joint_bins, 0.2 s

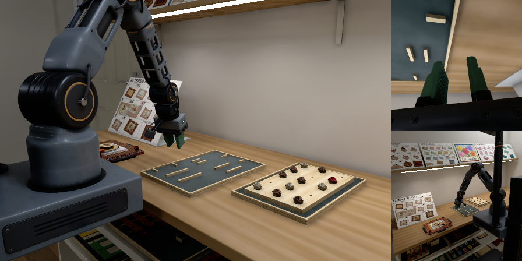R joints -21 32 117 1 10 0, 495 167 881, 33 13 -94, -35 94 1, 30. Torso joints 518. Base. Camera -180 -663 1165, 66 71 -22, 73 -68 -1

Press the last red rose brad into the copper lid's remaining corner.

152 129 127 172 128 66 81 128 128 128 128
